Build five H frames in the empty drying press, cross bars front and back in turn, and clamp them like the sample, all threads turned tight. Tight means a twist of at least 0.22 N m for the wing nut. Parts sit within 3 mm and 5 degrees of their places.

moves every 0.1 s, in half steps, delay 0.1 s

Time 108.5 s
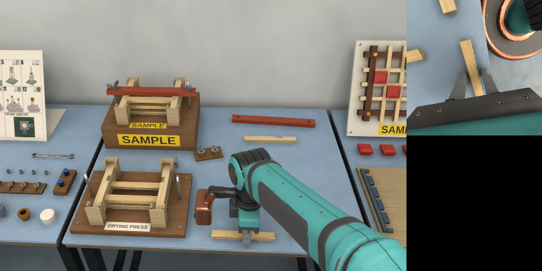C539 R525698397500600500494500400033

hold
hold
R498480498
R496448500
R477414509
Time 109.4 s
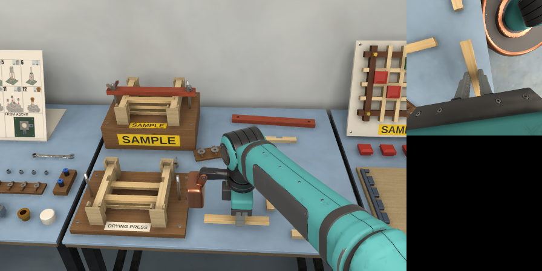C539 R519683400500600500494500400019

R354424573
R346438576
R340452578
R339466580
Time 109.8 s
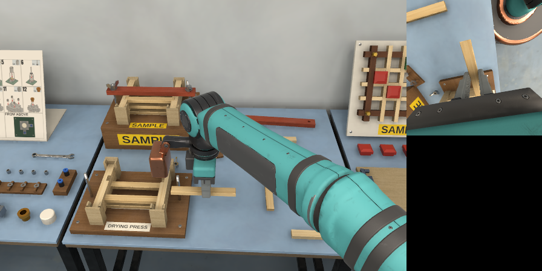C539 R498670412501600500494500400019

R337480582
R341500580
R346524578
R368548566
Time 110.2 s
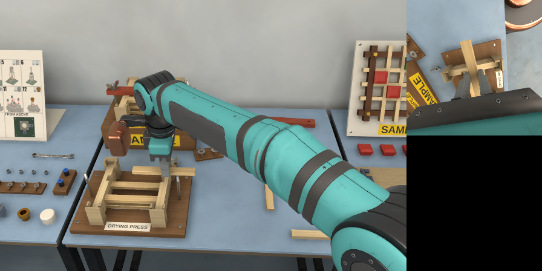C539 R472665425501600500494500400019

R403570548
R442568530
R473548514502500502500
hold
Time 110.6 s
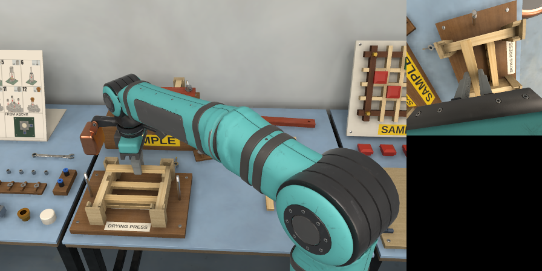C539 R454675434501600499494499400019

hold
hold
hold
hold
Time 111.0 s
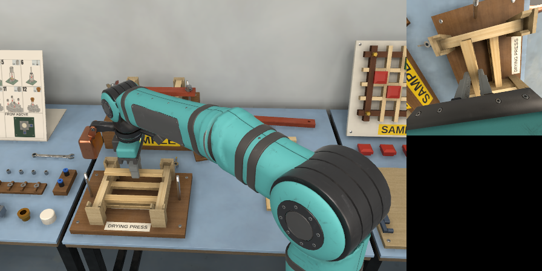C539 R453678435500600500494500400019

hold
hold
R504496498
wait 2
R504512498
R502528500
R502534500
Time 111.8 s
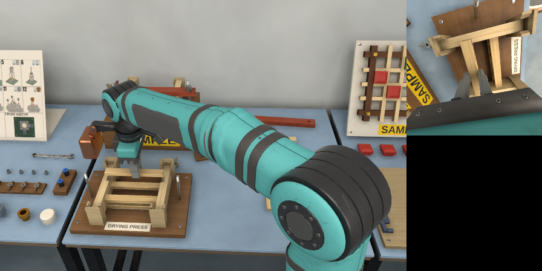C539 R453678435500600500494500400019

R502530500
R502524498
R504520498
R502514498
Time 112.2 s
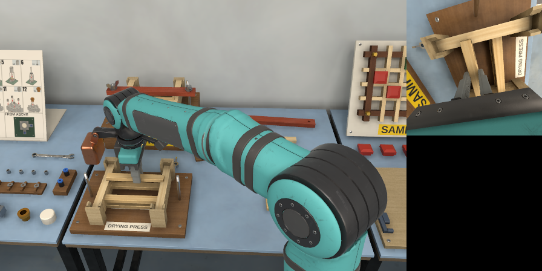C539 R453683435500600500494500400019

hold
hold
hold
R502498498500500502512
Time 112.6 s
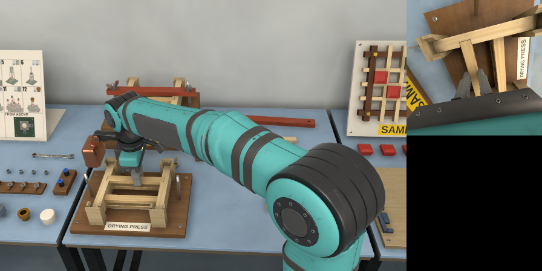C539 R453685435501600500494500400019

hold
hold
hold
R502492500
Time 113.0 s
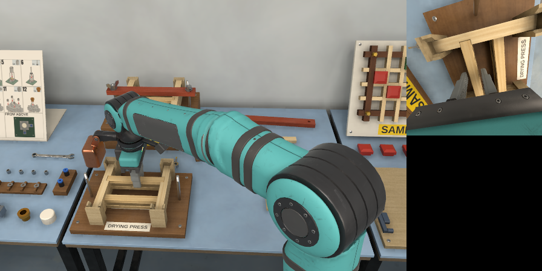C539 R453685435500600500494500400031

R504466500
R512436505
R545418523
R583420545
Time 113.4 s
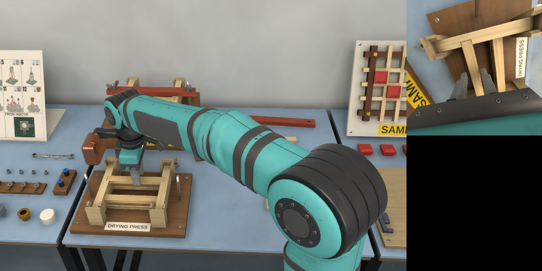C539 R454682435500600500494500400031

R618444567
R641468580500500500503
R651488585
R656502587
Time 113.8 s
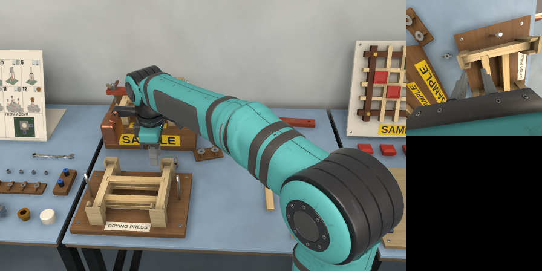C539 R469672444499600500494500400032

R656512587
R656518587
R656524587502498498500
R656528587
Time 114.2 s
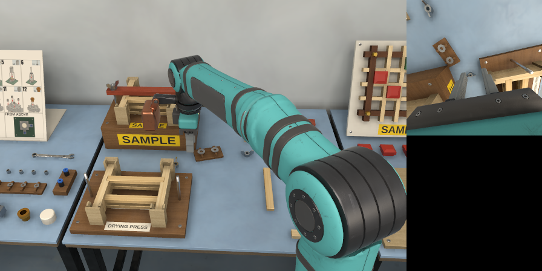C539 R493673458499600500494500400034

R653532587
R653534588
R653536586
R653538586500500498500
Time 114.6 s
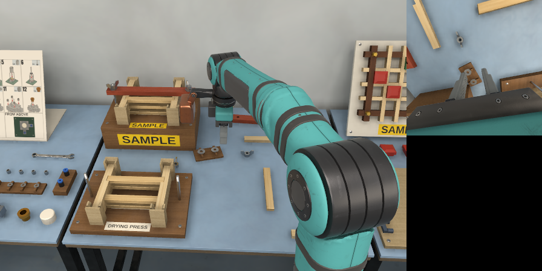C539 R516677472499600500495500400034

R651540584
R644540583
R628536571
R605530559
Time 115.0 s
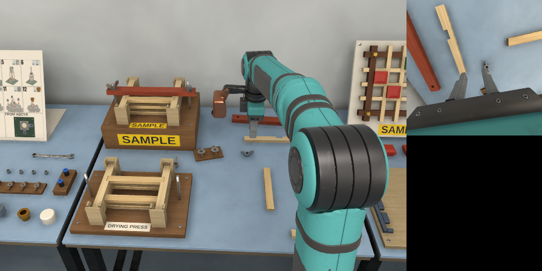C539 R540684485499600500495500400034

R568520537
R535510518
hold
hold
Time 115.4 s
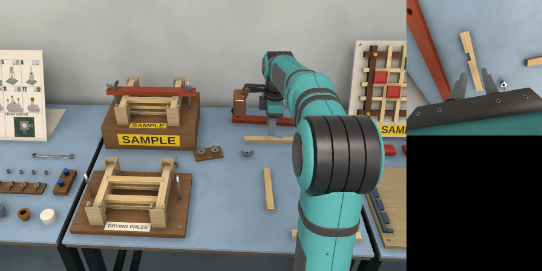C539 R553688493499600500495500400034

R500498500
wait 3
R498498498
hold
hold
R498518498
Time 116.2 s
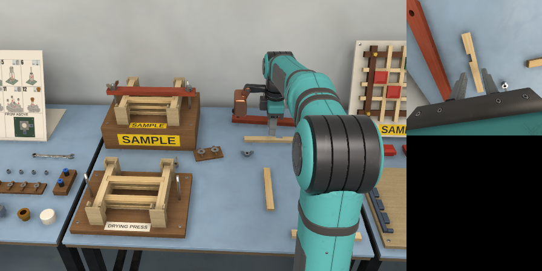C539 R554688493500600500495500400034

R498538498
R498550498
R500548498
R500536496
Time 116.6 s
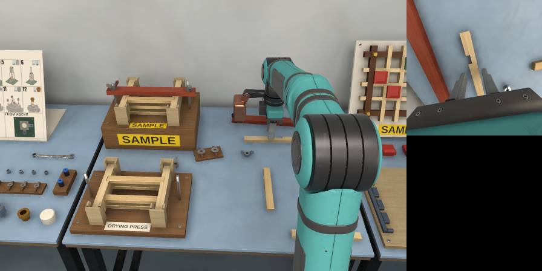C539 R553694493500600500495500400034

R500524498
hold
hold
R500500498
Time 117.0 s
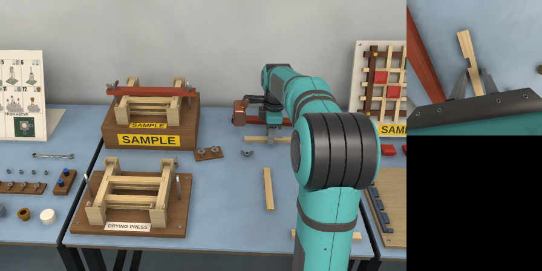C539 R553698493500600500495500400034

hold
hold
R500498498500500500477
hold
hold
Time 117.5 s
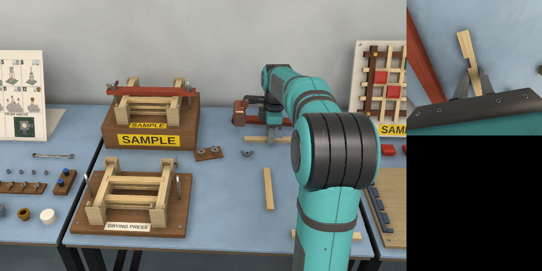C539 R553698493500600500495500400020

hold
R498482496
R492452494500504500500
R471422483500510500500
R440406467500520500500
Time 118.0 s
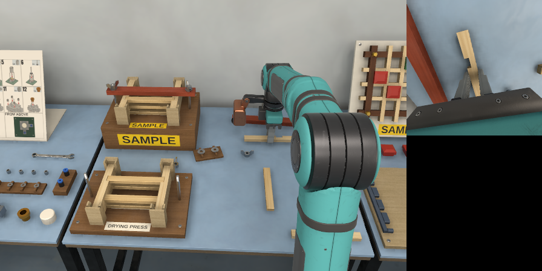C539 R553696493500600500494500400019

R406406450500530500500
R379416435500540500500
R362430426500546500500
R354442423500552500500
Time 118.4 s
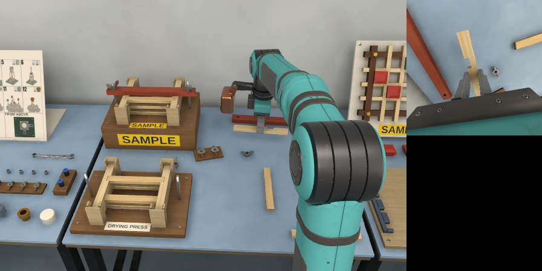C539 R541682487500600500480500402019

R352452419500554500500
R350458421501558502500
R349464417501562502500
R348468418501564502500
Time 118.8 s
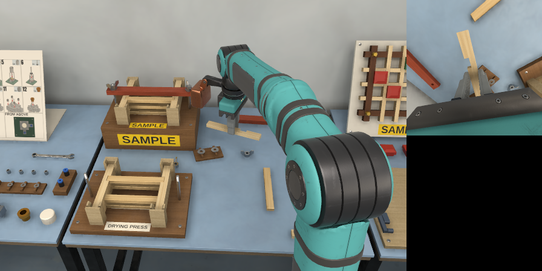C539 R518674475501600500453501412019

R347472418499566503500
R348476418498566501500
R346480417499566501500
R346482417499566501500
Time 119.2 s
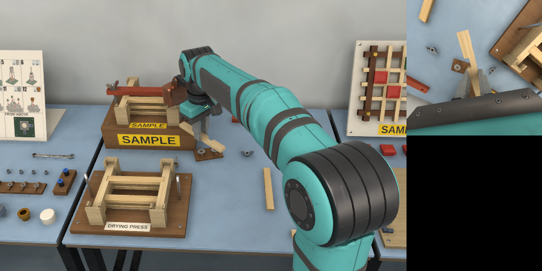C539 R494669462501600500425501434019

R346486416500564503500
R346490418501562503500
R345494417499558502500
R345500418500556500500
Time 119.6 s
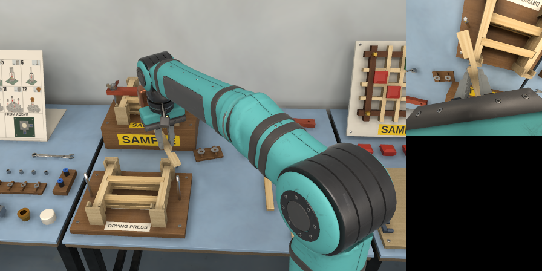C539 R470667449500600500407501464019

R347506418500552500500
R352512420500546502500
R369524428500538502500
R392538441500530502500
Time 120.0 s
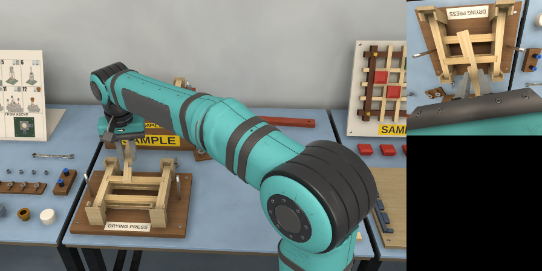C539 R445668436501600500400501492019

R425538460500520502500
R458526476
hold
hold
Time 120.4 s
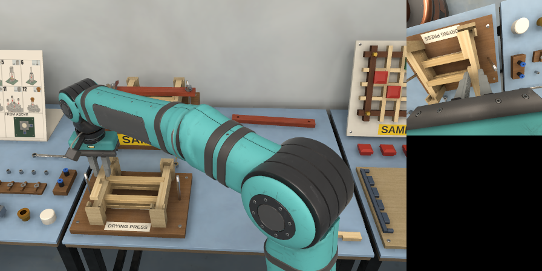C539 R431674429501600500400501506019

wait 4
R504498498
hold
hold
R504496500
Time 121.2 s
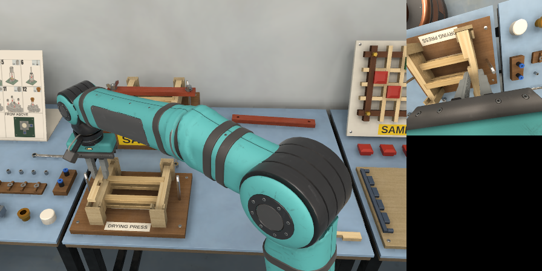C539 R430674429500600500400500506019

hold
hold
R502508498
R502520498
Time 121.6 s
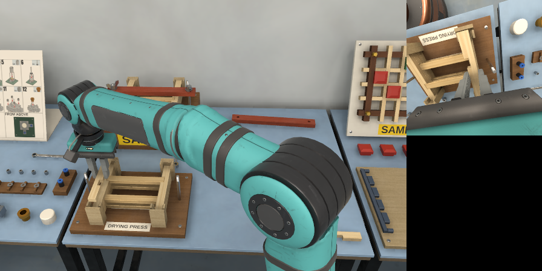C539 R431674429500600500400500506019

R502532498
R502536500
R502532500500502500500
R502526500
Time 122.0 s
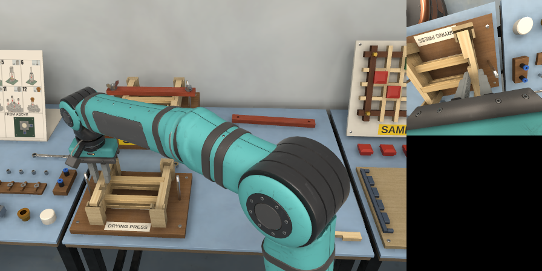C539 R431679429500600500400500506019

R502516498
hold
hold
hold
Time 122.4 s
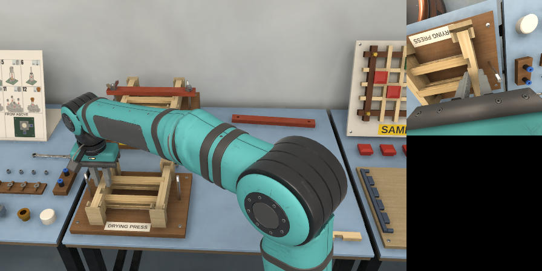C539 R431682429500600500400500507019

R502498498500500500512
hold
hold
hold
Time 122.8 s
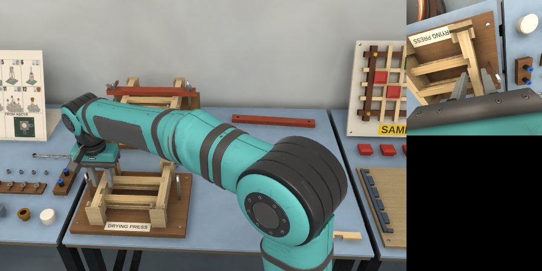C539 R431682429500600500400500507031

R504492498
R510466497500498500500
R526438494500494500500
R567426484500484500500
R613430474500474500500
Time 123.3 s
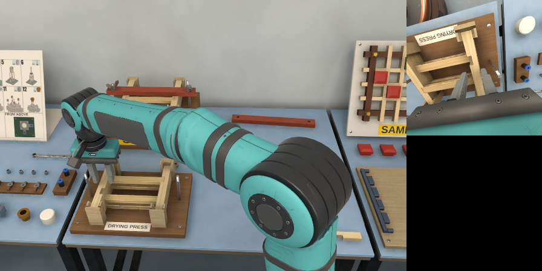C539 R432677428500600500400500505031

R651448464500464500500
R670462460500458500503
R678474459500452500500
R680482458500448500500
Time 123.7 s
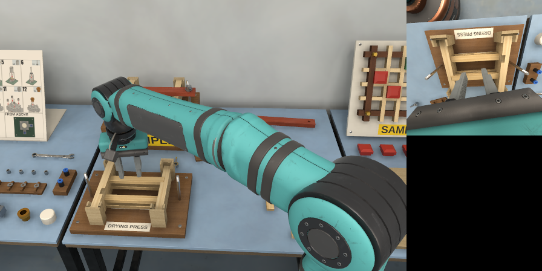C539 R455669423500600500401500486034

R682488457500444500500
R682492458500440500500
R682496456501438498500
R682500457501436498500
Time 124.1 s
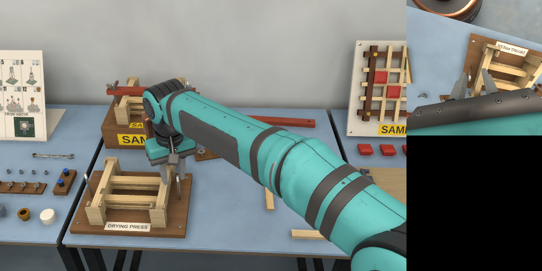C539 R483667417499600500410499457034

R682504457501434498500
R681506458501434498500
R679510458500436497500
R676512458500438497500
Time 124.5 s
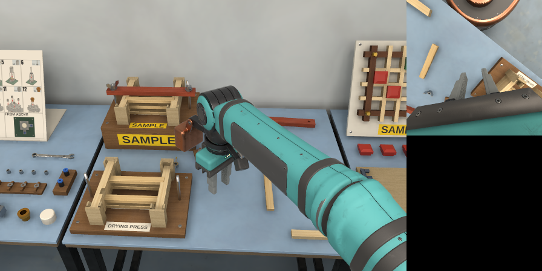C539 R512668411499600500431499428034

R670516461500442497500
R663518462500444497500
R657524465501450497500
R651528465501454497500
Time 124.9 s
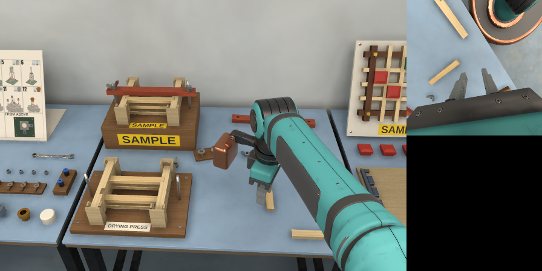C539 R539671405499600500457500410034

R644532466501458497500
R644542468499460498500
R639552470499464498500
R619566472500470498500
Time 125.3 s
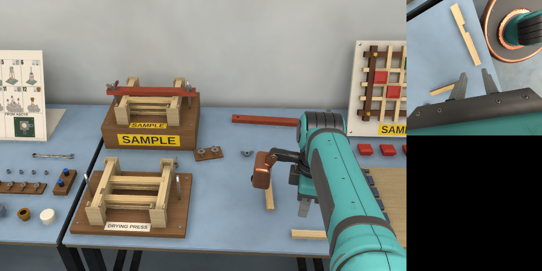C539 R561676399499600500480500402034

R592574479499476496500
R557558486499484496500
R530534495
R512514497
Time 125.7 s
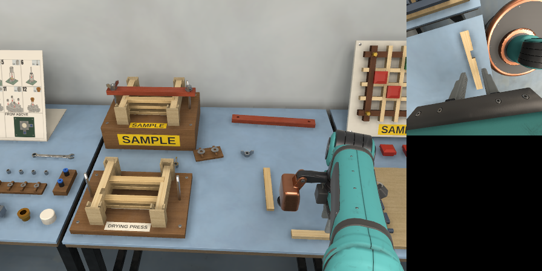C539 R575687396499600500493500400034

hold
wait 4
R500498500
hold
hold
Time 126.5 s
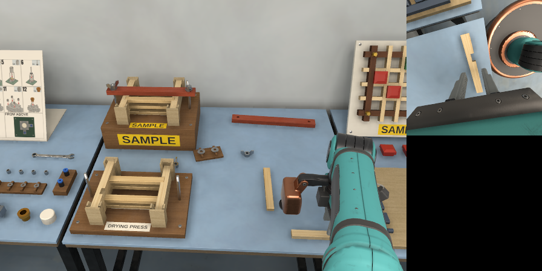C539 R576688396500600500493500400034

R500520502
R500540502
R500552502
R500548500
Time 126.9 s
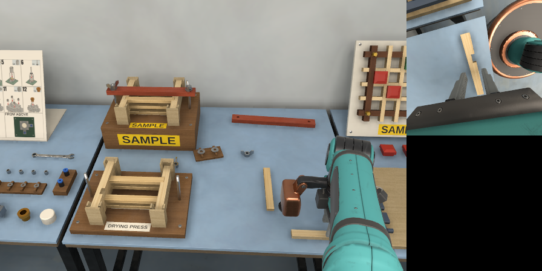C539 R576691397500600500493500400034

R500536500
R500524498
R500514498
hold
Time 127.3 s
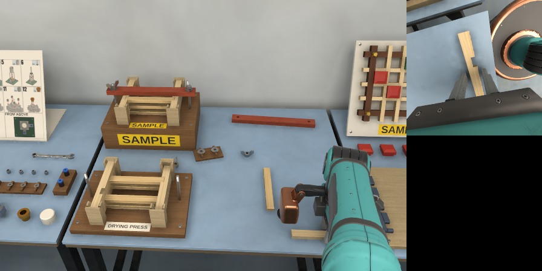C539 R576698397500600500493500400034

hold
hold
R500498498500500500477
hold
hold
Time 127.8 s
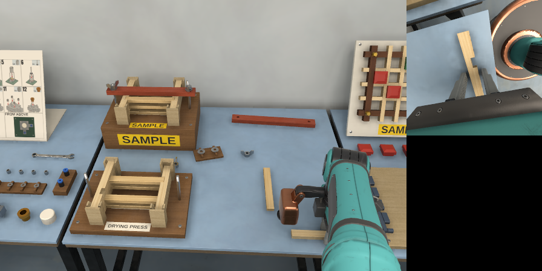C539 R576698397500600500493500400024

hold
R498494500
R492468503500504500500
R478438505500510500500
R443418514502522500500
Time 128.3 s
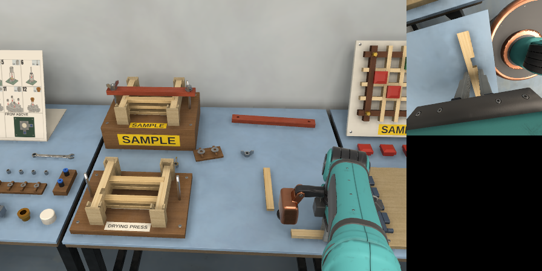C539 R576697397500600500493500400019

R406414524500534500500
R377422532500546502500
R364432536500554502500
R357440537500562502500
